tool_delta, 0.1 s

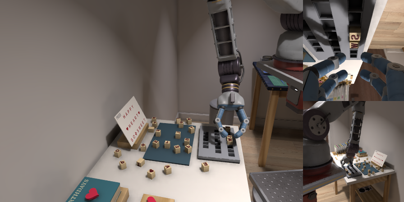R 257 423 644, -12 79 -60, 98 0 -19, 26, tips 18 -21 147, 18 21 146, -18 20 146, -18 -20 146. Base. Camera 491, -2 40 92, 100 6 0

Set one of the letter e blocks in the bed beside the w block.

R485492505483501478499t500500500i500500500m500501500r500499500 B500500500
